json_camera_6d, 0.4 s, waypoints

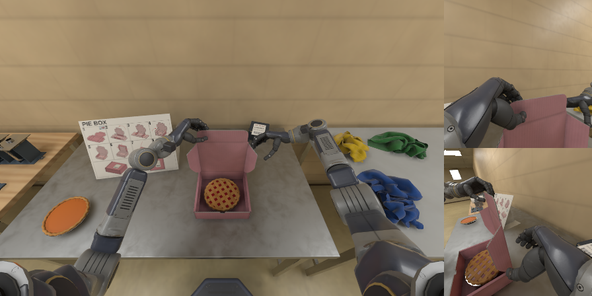R 164 16 701, -60 77 22, -67 -64 38, 60, tips 15 9 125, 21 84 125, 4 84 125, -12 85 122, -27 87 109. L -66 -58 615, 77 11 63, 0 99 -17, 22, tips 15 -28 124, 21 -64 125, 4 -65 125, -12 -65 122, -28 -67 109. Base. Head 0 45. Camera 713, 0 -71 -71
{"right": {"position": [0.164, 0.016, 0.701], "rotation": [-0.437, -0.083, -0.896, -0.668, -0.638, 0.385], "gripper": 0.060, "thumb": [0.015, 0.009, 0.125], "index": [0.021, 0.084, 0.125], "middle": [0.004, 0.084, 0.125], "ring": [-0.012, 0.085, 0.122], "little": [-0.027, 0.087, 0.109]}, "left": {"position": [-0.066, -0.058, 0.615], "rotation": [0.643, -0.126, -0.756, -0.004, 0.986, -0.168], "gripper": 0.022, "thumb": [0.015, -0.028, 0.124], "index": [0.021, -0.064, 0.125], "middle": [0.004, -0.065, 0.125], "ring": [-0.012, -0.065, 0.122], "little": [-0.028, -0.067, 0.109]}, "base": [0.000, 0.000, 0.000], "head": [0.000, 0.785]}

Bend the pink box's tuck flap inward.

{"right": {"position": [0.164, 0.016, 0.701], "rotation": [-0.441, -0.080, -0.894, -0.670, -0.634, 0.387], "gripper": 0.061, "thumb": [0.015, 0.009, 0.125], "index": [0.021, 0.085, 0.125], "middle": [0.004, 0.084, 0.125], "ring": [-0.012, 0.085, 0.122], "little": [-0.027, 0.087, 0.109]}, "left": {"position": [-0.065, -0.045, 0.606], "rotation": [0.644, -0.087, -0.761, -0.004, 0.993, -0.116], "gripper": 0.011, "thumb": [0.015, -0.032, 0.124], "index": [0.021, -0.059, 0.125], "middle": [0.004, -0.057, 0.125], "ring": [-0.012, -0.057, 0.122], "little": [-0.028, -0.059, 0.109]}, "base": [0.001, 0.000, 0.000], "head": [0.001, 0.785]}
